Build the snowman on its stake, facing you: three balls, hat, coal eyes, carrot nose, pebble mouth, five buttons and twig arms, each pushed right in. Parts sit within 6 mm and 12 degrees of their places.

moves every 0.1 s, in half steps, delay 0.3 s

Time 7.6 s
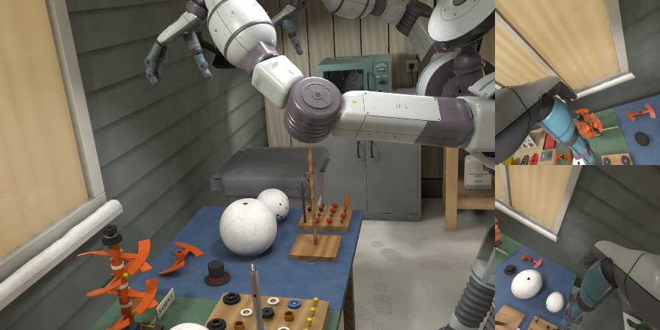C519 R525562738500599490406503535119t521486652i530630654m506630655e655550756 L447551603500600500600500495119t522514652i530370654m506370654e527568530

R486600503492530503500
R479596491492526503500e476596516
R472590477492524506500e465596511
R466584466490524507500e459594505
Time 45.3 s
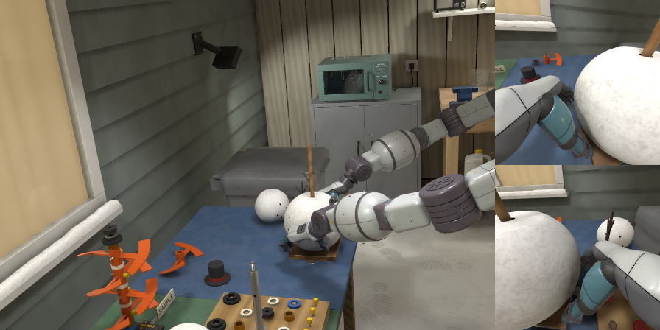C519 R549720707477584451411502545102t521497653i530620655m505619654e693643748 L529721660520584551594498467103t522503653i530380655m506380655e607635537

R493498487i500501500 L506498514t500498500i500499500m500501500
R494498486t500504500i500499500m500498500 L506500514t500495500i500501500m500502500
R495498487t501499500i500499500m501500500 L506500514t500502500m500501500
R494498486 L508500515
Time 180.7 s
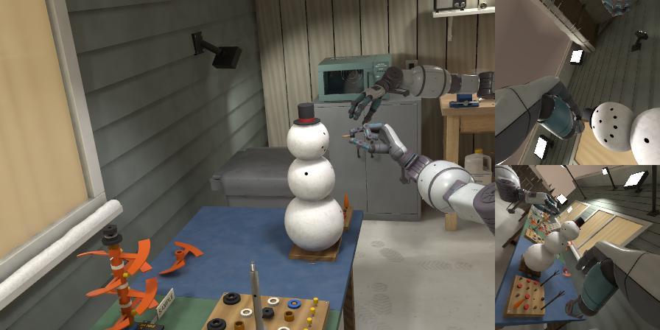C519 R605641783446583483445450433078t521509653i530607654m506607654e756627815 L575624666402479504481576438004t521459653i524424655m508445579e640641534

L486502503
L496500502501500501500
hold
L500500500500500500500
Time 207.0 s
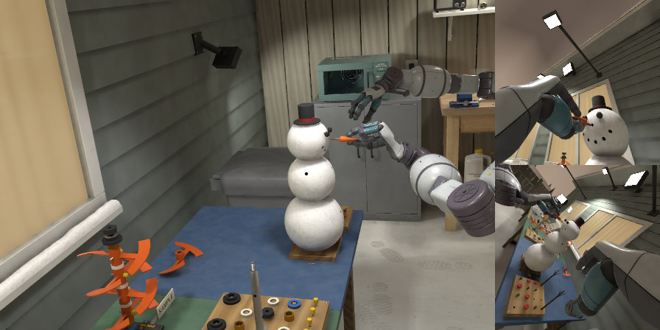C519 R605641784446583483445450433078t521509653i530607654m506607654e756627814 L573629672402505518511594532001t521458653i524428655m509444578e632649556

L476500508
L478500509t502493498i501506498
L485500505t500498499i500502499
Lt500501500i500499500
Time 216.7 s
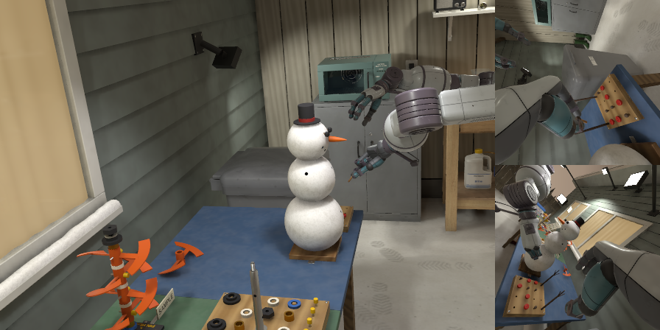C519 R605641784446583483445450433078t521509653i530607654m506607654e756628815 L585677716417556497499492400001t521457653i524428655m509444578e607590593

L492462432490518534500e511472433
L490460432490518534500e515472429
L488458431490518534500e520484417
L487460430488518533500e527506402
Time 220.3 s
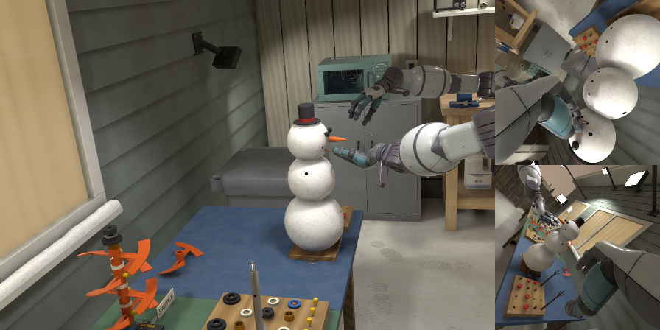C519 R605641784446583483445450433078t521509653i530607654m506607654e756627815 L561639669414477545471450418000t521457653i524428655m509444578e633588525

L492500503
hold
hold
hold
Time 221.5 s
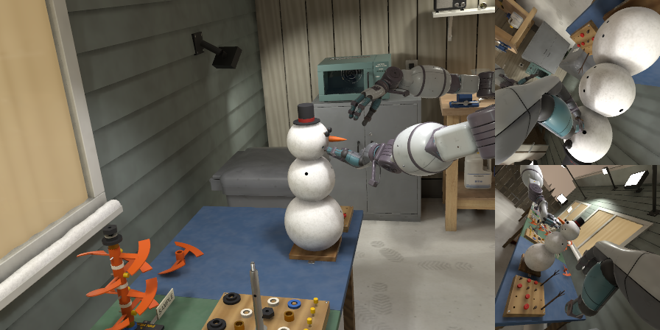C519 R605641784446583483445450433078t521509653i530607654m506607654e756627815 L556639670414477545471450418001t521457653i524428655m509444578e631589528

Li500499500
Lt500503500i499497500
Lt500504500i499496500
Li499496500m500501502
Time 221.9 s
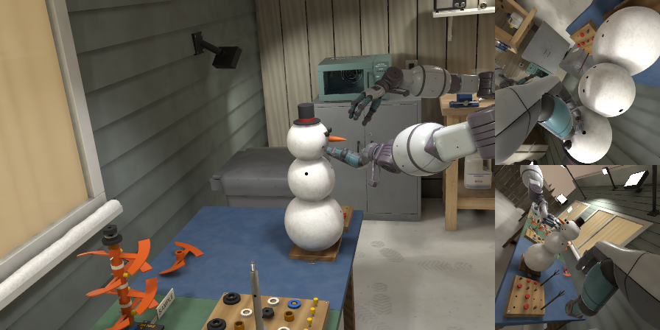C519 R605641784446583483445450433078t521509653i530607654m506607654e756627815 L556639670414477545471450418004t521459653i524426655m509444578e631589528

Li500497500m500499505
Li500498500m500500506
Lm500501510
L500502500
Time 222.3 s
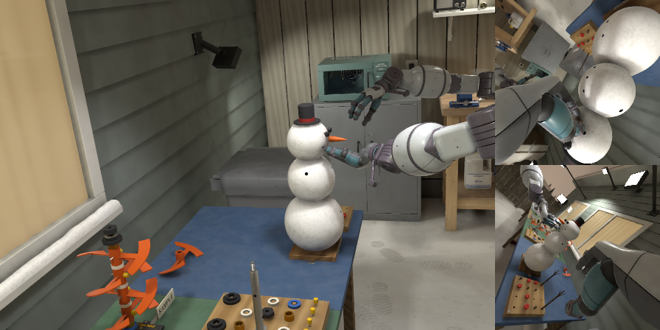C519 R605641784446583483445450433078t521509653i530607654m506607654e756627815 L556639670414477545471450418009t521463653i523422655m509444580e631589528

Lm500500504
L504502498m500500503
L522500491e508496491
L539500485e516492480
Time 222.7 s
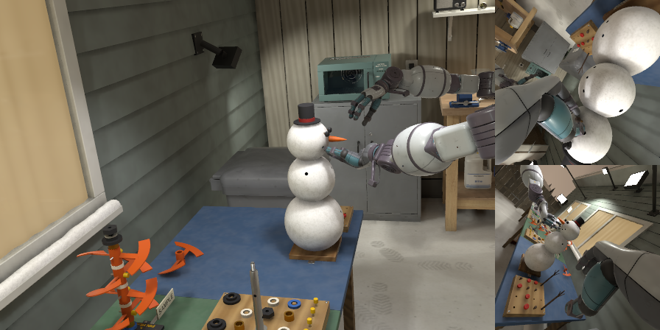C519 R605641784446583483445450433078t521509653i530607654m506607654e756627815 L556639670414477545471450418009t521463653i524421655m509445590e631589528

L532492478m500500502e521492475
L511486474e521496475
L494484475e518498478
L490488482e514500483
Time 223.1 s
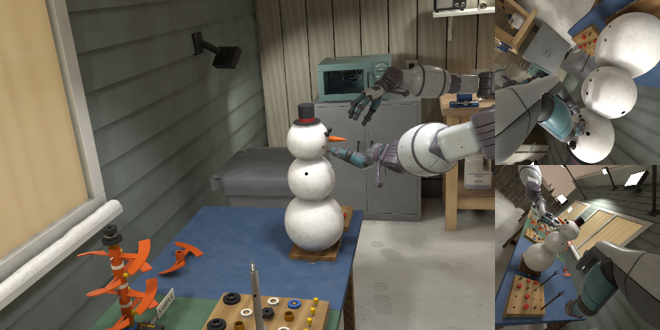C519 R605641784446583483445450433078t521509653i530607654m506607654e756627814 L562639668414477545471450418009t521463653i524421655m509445592e633588524

L487492493e504500496
L483494500e497500503
L489496503e496500504
Le499500501
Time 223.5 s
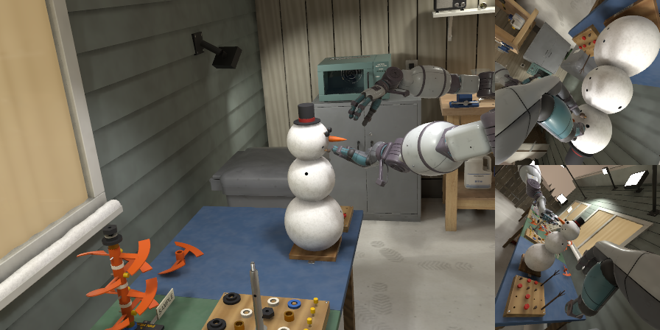C519 R605641783446583483445450433078t521509653i530607654m506607654e756627815 L560636664414477545471450418009t521463653i524421655m509445593e636588521

hold
hold
L500504500
hold
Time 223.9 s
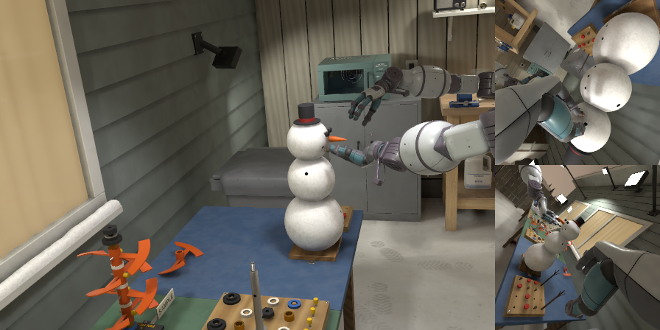C519 R605640784446583483445450433078t521509653i530607654m506607654e756627815 L558635664414477545471450418009t521463653i524421655m509445593e636588522

hold
L499502501
hold
hold
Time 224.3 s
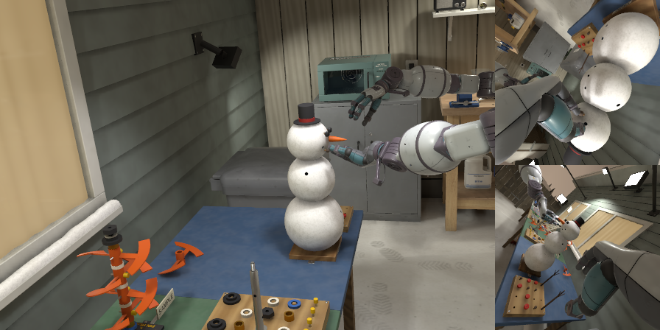C519 R605641784446583483445450433078t521509653i530607654m506607654e756627814 L558636664414477545471450418009t521463653i524421655m509445593e635588522

hold
L528506499503498494500t500501500i500499500
L554514501505494489500
L554526518506488479500e484480520
L535536539508482471500e459476552
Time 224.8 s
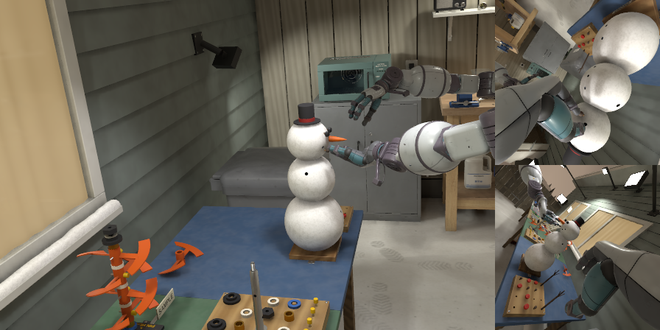C519 R605641784446583483445450433078t521509653i530607654m506607654e756627815 L558636664414477545471450418009t521463653i524421655m509445593e636588522

L521544553509480467500e447480571
L519550556509478464500
L517546552509480464500
L518542550509480464500
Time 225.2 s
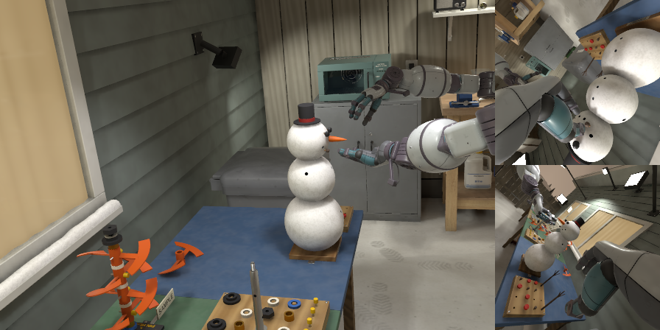C519 R605640783446583483445450433078t521509653i530607654m506607654e757627814 L568642669407489535472459413011t521464653i524420655m509445593e630584529

L518542548510480466500
L518544550510478466500e460504575
L517546552510480466500e464506573
L516544553509480464500
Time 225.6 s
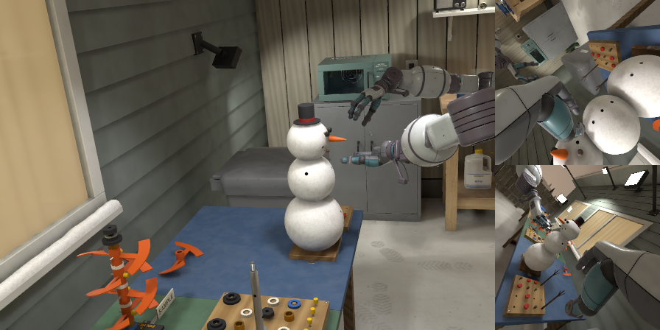C519 R605641784446583483445450433078t521509653i530607654m506607654e756627814 L571652679403510522476471407011t521464653i524420655m509445593e621585544

L514544552509480464500
L514544549510480466500
L513544548510480466500
L510546545510480466500e482518560
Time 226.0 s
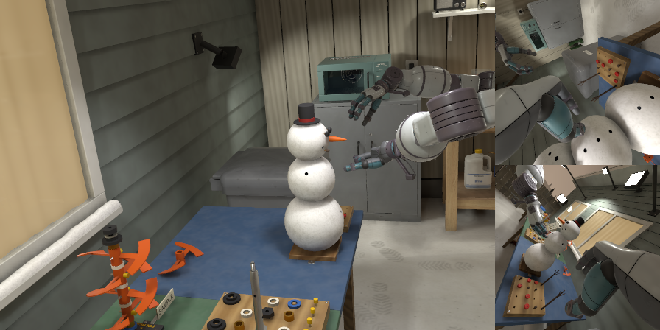C519 R605641784446583483445450433078t521509653i530607654m506607654e756627815 L574663688406533509484482403011t521464653i524420655m509445593e614587558

L504544545510480466500
L503548544510480466500
L498550542509480464500
L494550538510480466500
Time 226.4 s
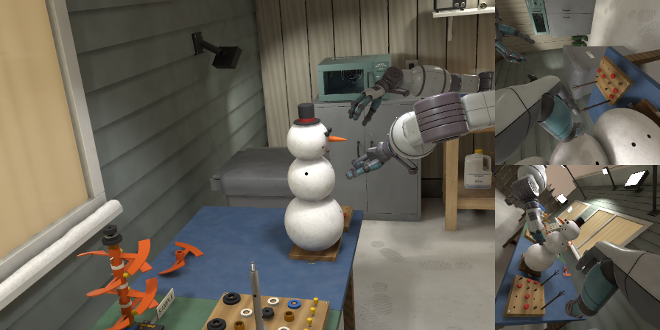C519 R605640783446583483445450433078t521509653i530607654m506607654e756627814 L577673697416554499496492400011t521464653i524420655m509445593e611591570

L490550537510480466500e493524543
L487554534510482466500e494524541
L481552534510482466500
L480556533510480466500
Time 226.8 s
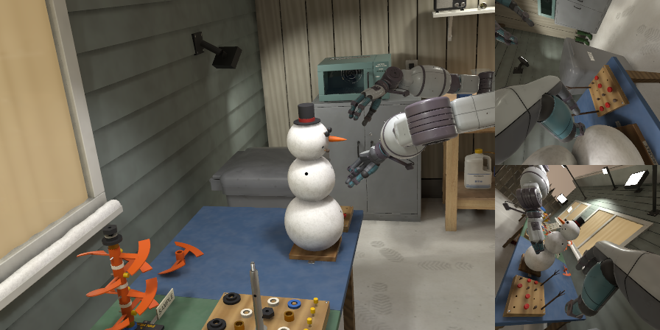C519 R605641784446583483445450433078t521509653i530607654m506607654e756627815 L577684705432573492509498400011t521464653i524420655m509445593e609597580

L477556530510480466500
L475560526510480466500
L472560526512480467500e501530537
L474566525510482469500
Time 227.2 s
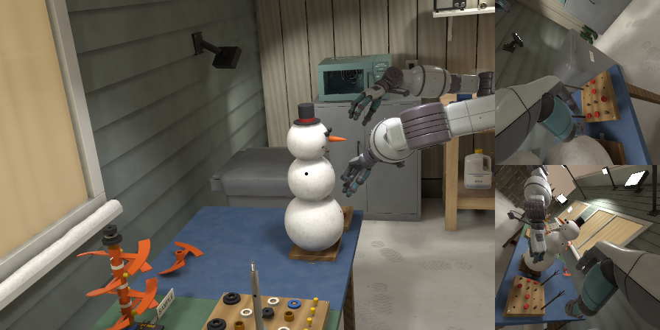C519 R605641784446583483445450433078t521509653i530607654m506607654e756627815 L575696712453588489523500403011t521464653i524420655m509445593e608603588

L481562518506488479500
L490556507504494490500
L496540502503498497500
L497526500501498499500
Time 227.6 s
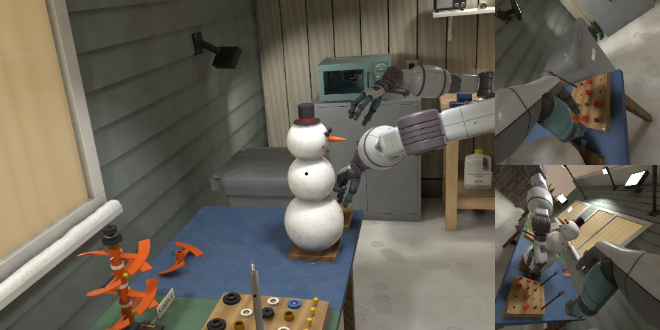C519 R605640784446583483445450433078t521509653i530607654m506607654e756627814 L570709718476596490536500407011t521464653i524420655m509445593e609609596

L499512501
hold
hold
L500502500
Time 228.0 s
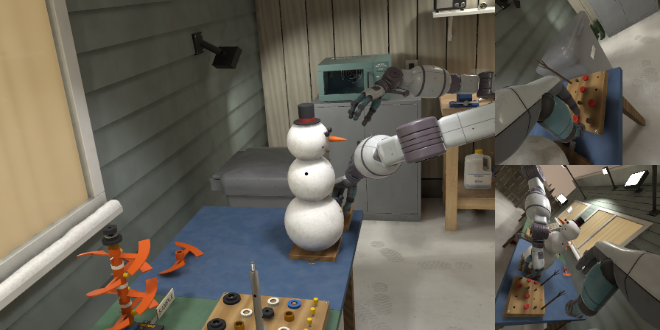C519 R605640783446583483445450433078t521509653i530607654m506607654e756627814 L570716718479597491538500407011t521464653i524420655m509445593e609613597

hold
hold
hold
hold
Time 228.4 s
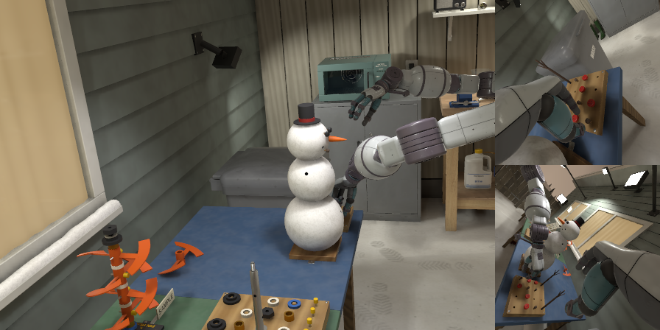C519 R605641784446583483445450433078t521509653i530607654m506607654e756627814 L570717718479597491538500407011t521464653i524420655m509445593e609614597

hold
L501498499
hold
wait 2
L501520501501500499500
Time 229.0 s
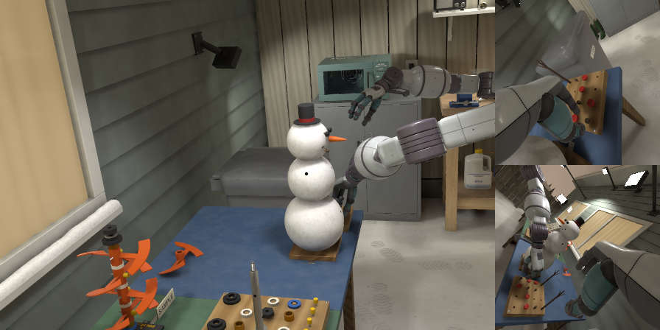C519 R605641784446583483445450433078t521509653i530607654m506607654e756627814 L570716718479597491538500407011t521464653i524420655m509445593e609614597

L504538501e503522508
L504548501e505526510
L501534501
L501518501
L501508501
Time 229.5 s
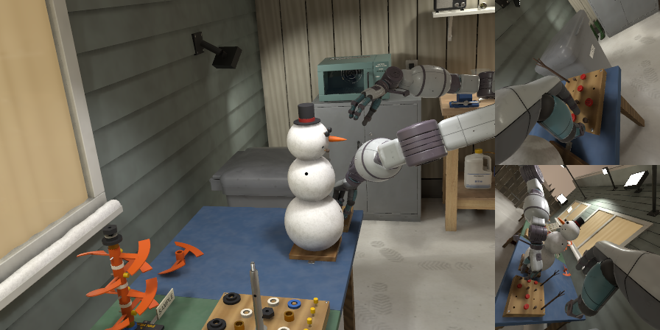C519 R605641784446583483445450433078t521509653i530607654m506607654e756627815 L571722718480598491538500407011t521464653i524420655m509445593e610617598

hold
Lt500499500i500502500
Lt500496500i500505500
hold
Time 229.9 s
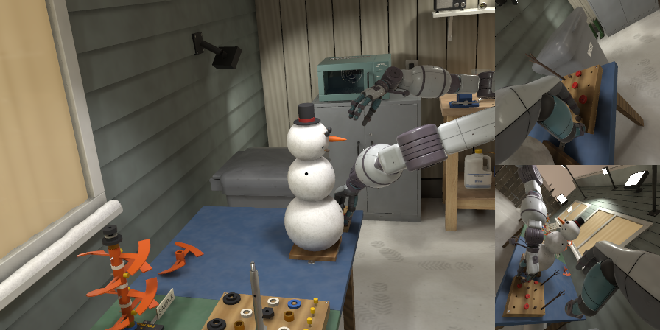C519 R605641784446583483445450433078t521509653i530607654m506607654e756627815 L571725719479597492538500407011t521464653i524420655m509445593e610619599

Lt500496500i500505500
Lt500497500i501505500
Lt500497500i501505500
Lt500497500i501506500
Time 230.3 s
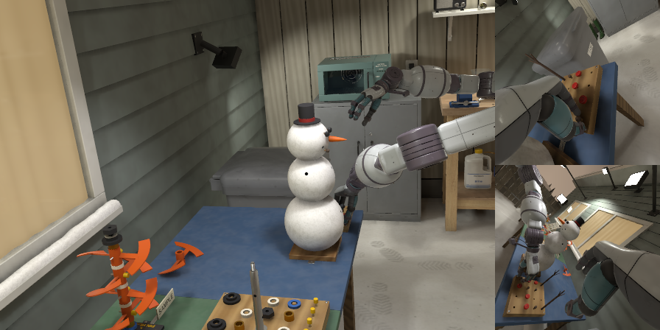C519 R605641784446583483445450433078t521509653i530607654m506607654e756627815 L571725719479597492538500407005t521460653i524425655m509445593e610619599

Lt500499500i500503499
Lt501496499i501505498m500500498
Lt501492497i501508496m500501496
L501496499t501491497i501508497
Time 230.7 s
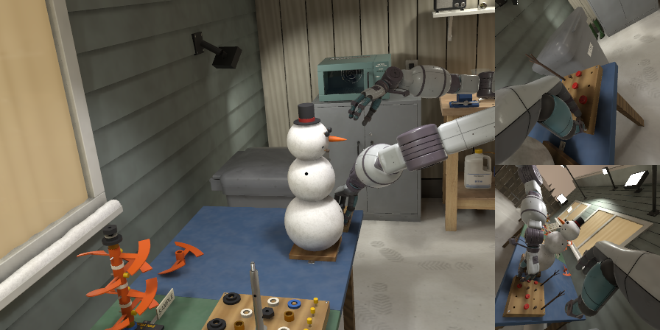C519 R605641784446583483445450433078t521509653i530607654m506607654e756627815 L571725719479597492538500407002t521459653i524428656m509445593e610619599

L501468499t501491497i501509497m500500496
L500438497503498503500m500500496
L503420494512494511500t501492498m500500496e499480455
L511426488518490519500m500500496
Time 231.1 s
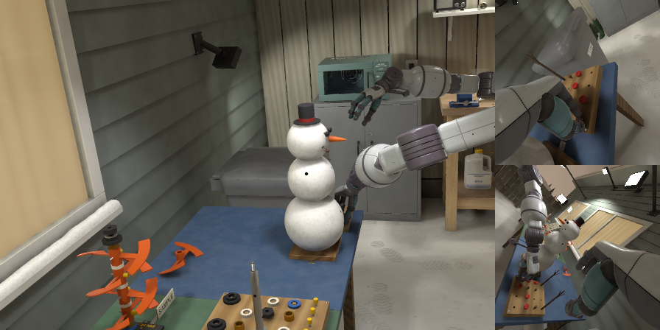C519 R605641784446583483445450433078t521509653i530607654m506607654e756627815 L571723718479597492538500407000t522458653i524429655m509446589e610618598

L518426481523486525500
L523430472525484526500m500500496
L525430468526484528500e526548417
L526432467525486529500m500500496
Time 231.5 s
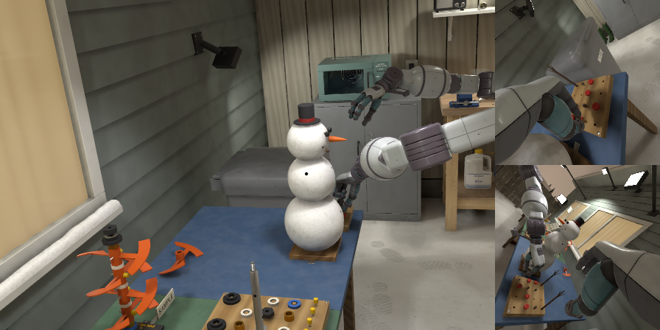C519 R605641784446583483445450433078t521509653i530607654m506607654e756627814 L572707717469595500543514411000t521458653i524429655m509446584e611618586

L524432465525486529500
L523436461526486528500
L519438460526484528500m500499499e534542444
L516440457525484529500e531538450
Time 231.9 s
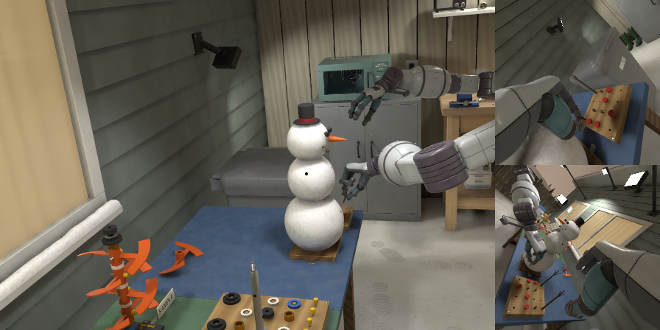C519 R605641784446583483445450433078t521509653i530607654m506607654e756627814 L576693711451586512546537420000t521458653i524429655m509445580e617628570

L511442456525484529500e533536454
L509446453525484529500e534536455
L504444452525484529500
L501446449525486529500
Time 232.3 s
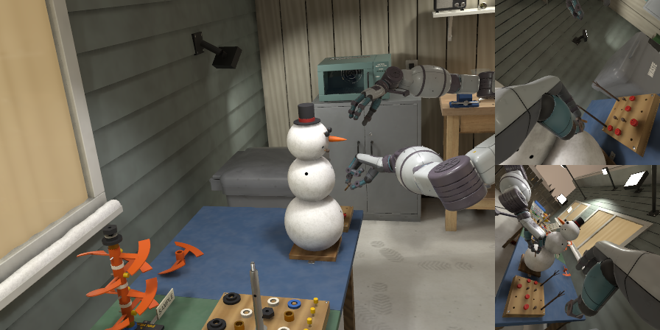C519 R605641784446583483445450433078t521509653i530607654m506607654e756627815 L579680703435573520545559433001t521458653i524429655m509445579e623635559

L501452446525486529500
L496452444525484529500e529522467
L494452445526484528500e523518472
L490450444525484529500e522516474
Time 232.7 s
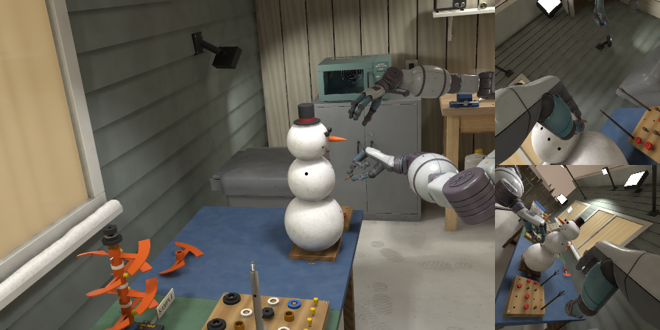C519 R605641784446583483445450433078t521509653i530607654m506607654e756627814 L579667693420555524538577449001t521458653i524429655m509445579e630641551

L491454442525484529500e522518477
L493452444525484529500e519514482
L491452445525484529500e517512485
L490454444523484528500e515512490
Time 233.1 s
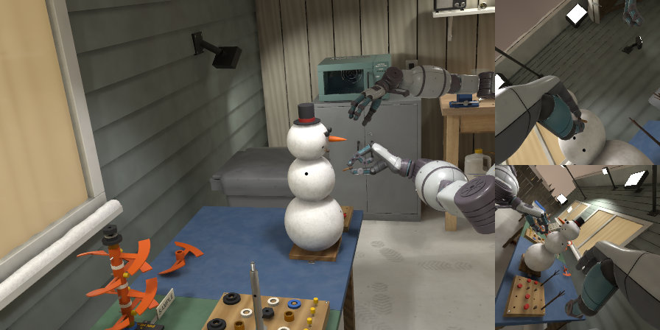C519 R605641784446583483445450433078t521509653i530607654m506607654e756627815 L577656681409535523527591468001t521458653i524429655m509445579e634644545

L489454445525484529500e513512493
L489452445526484528500e508512497
L479452450526484528500e502510504
L466456457522484526500e497508511
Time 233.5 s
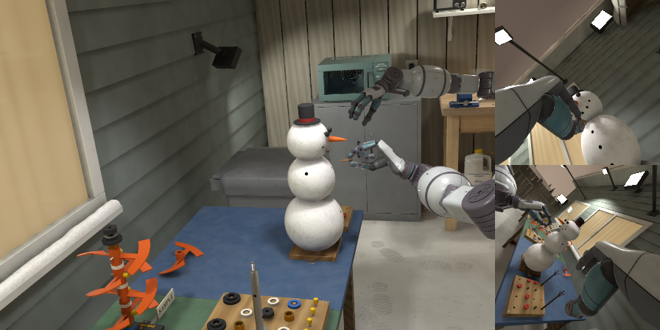C519 R605641784446583483445450433078t521509653i530607654m506607654e756627814 L575645670403514518511598486001t521458653i524429655m509445579e637645542

L457470479515488519500e491504519
L456488500e488502522
L465500508e489502517
L475498506e492500512
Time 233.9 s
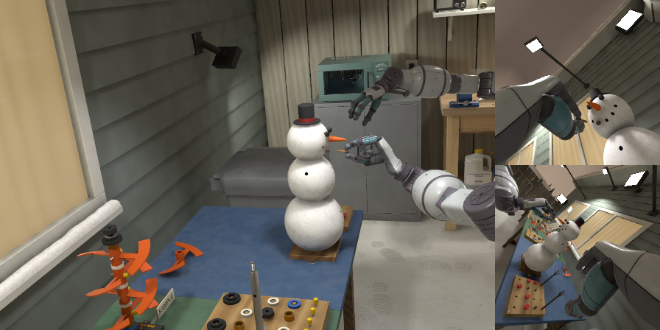C519 R605640784446583483445450433078t521509653i530607654m506607654e756627814 L569636661401495510496600501001t521458653i524429655m509445579e637646543

L489500503
L496500502
hold
hold
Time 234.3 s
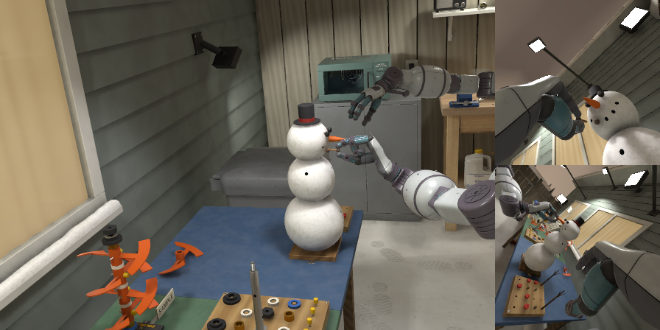C519 R605641784446583483445450433078t521509653i530607654m506607654e756627815 L563636663401494509495600502001t521458653i524429655m509445579e635646546

hold
L492494509500498497500
L482488516498498493500
L476488519
L475496512
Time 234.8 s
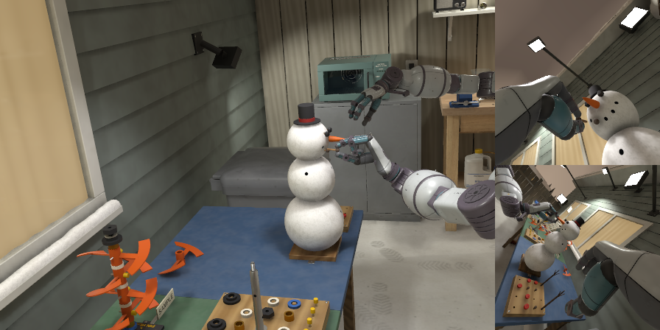C519 R605641784446583483445450433078t521509653i530607654m506607654e756627815 L563635663400495508495600502001t521458653i524429655m509445579e635647547

L476498508
L478496506
L485498505e492494509
Lt501493498i501506498e495494506
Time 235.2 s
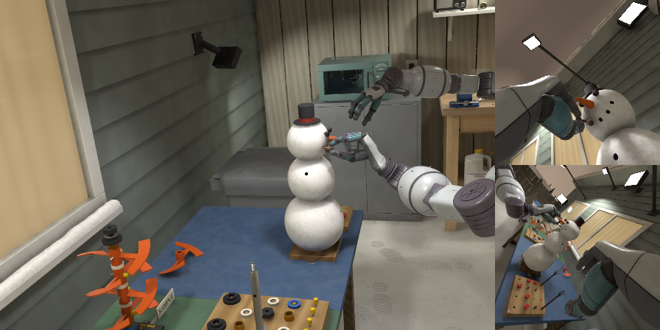C519 R605641784446583483445450433078t521509653i530607654m506607654e756627815 L558634666400498508498600501001t521458653i524429655m509445579e633646550

L499502501t500498500i500502500
Lt500501500i500499500
hold
Lt500501500
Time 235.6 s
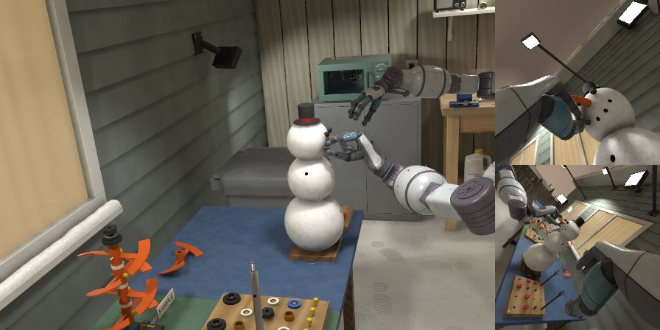C519 R605641784446583483445450433078t521509653i530607654m506607654e756627815 L556634667400498508498600501001t521458653i524428655m509445579e632645551

Lt500501500i500499500
Lt500503500i499497500
Lt500504500i499496500
Lt500503500i499496500m500500502
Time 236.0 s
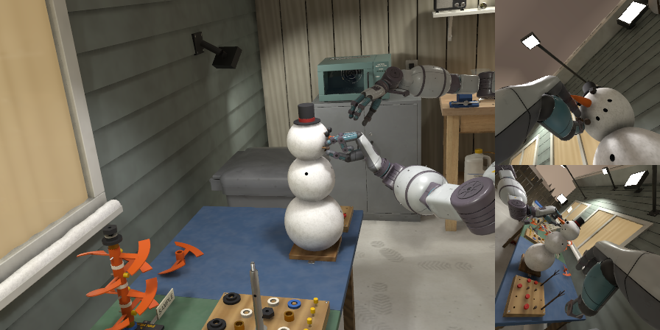C519 R605641784446583483445450433078t521509653i530607654m506607654e756627815 L555634667400498508498600501004t521460653i524427655m509445579e632646551

Lt500501500i499497500
Li500498500m500501508
Lm500501505
L500502500i500499500m500501509
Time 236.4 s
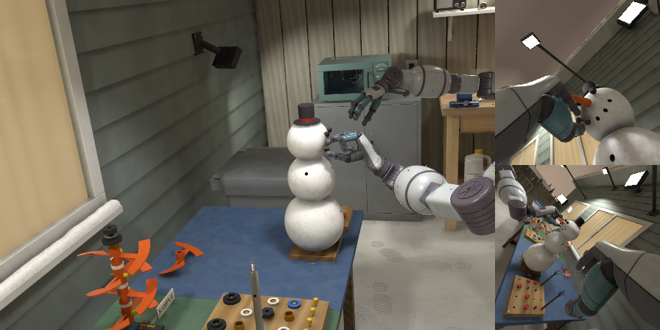C519 R605641784446583483445450433078t521509653i530607654m506607654e756627815 L556634667400498508498600501009t521463653i523423655m509445580e632646551

Lm500500507
L504502498
L520502494
L535504489m500500502
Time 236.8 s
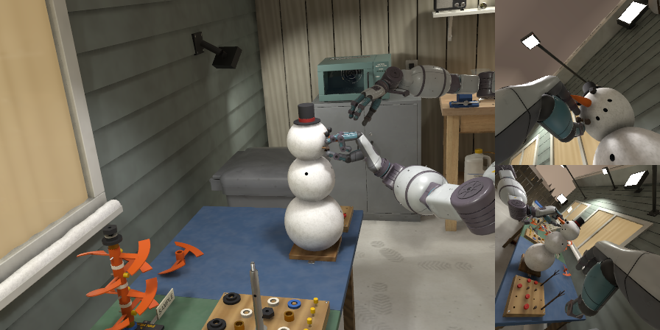C519 R605641784446583483445450433078t521509653i530607654m506607654e756627815 L556634667400498508498600501009t521463653i524421655m509446590e632646551

L531514488
L514524491
L500530497e503506503
L494528500
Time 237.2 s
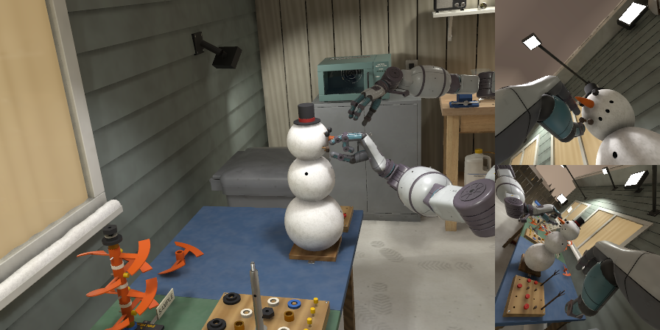C519 R605641784446583483445450433078t521509653i530607654m506607654e756627815 L561635665400498508498600501009t521463653i523421655m509446593e634647548

L492514503
L490506502
L489496503
L489496503
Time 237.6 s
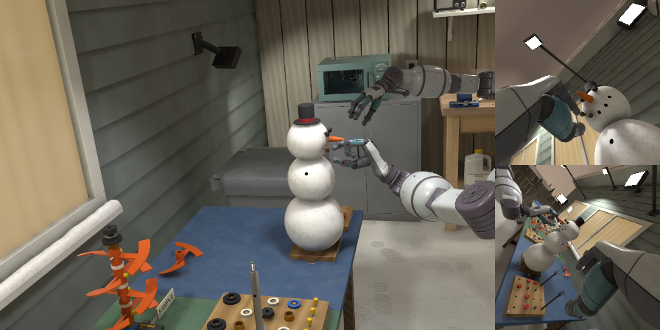C519 R605641784446583483445450433078t521509653i530607654m506607654e756627814 L560640665400498508498600501009t521463653i523421655m509446593e635648549

hold
hold
hold
L500500500
